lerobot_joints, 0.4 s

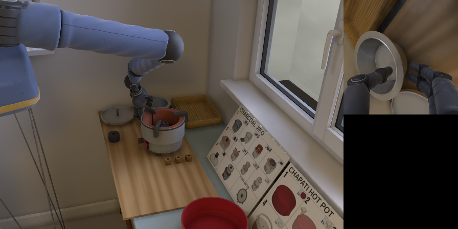R joints 75 8 -118 86 -37 -33 -51, 769 179 826, 41 24 -88, -76 -45 -47, 40, tips 0 -32 177, 15 31 178, -15 30 178. Torso joints 926. Camera -96 -1410 1847, 47 73 -50, 84 -54 1
{"j1.pos": 75.0, "j2.pos": 8.0, "j3.pos": -118.1, "j4.pos": 86.1, "j5.pos": -37.0, "j6.pos": -32.9, "j7.pos": -51.1, "grip.pos": 26, "thumb_x.pos": 0.0, "thumb_y.pos": -32.0, "thumb_z.pos": 176.7, "index_x.pos": 15.2, "index_y.pos": 30.5, "index_z.pos": 178.2, "middle_x.pos": -15.2, "middle_y.pos": 30.2, "middle_z.pos": 177.8, "t1.pos": 926.4}

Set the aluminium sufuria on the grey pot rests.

{"j1.pos": 74.9, "j2.pos": 7.9, "j3.pos": -118.1, "j4.pos": 86.1, "j5.pos": -36.9, "j6.pos": -32.9, "j7.pos": -51.1, "grip.pos": 17, "thumb_x.pos": 0.0, "thumb_y.pos": -24.0, "thumb_z.pos": 176.7, "index_x.pos": 15.2, "index_y.pos": 22.8, "index_z.pos": 178.2, "middle_x.pos": -15.2, "middle_y.pos": 23.6, "middle_z.pos": 177.8, "t1.pos": 926.3}
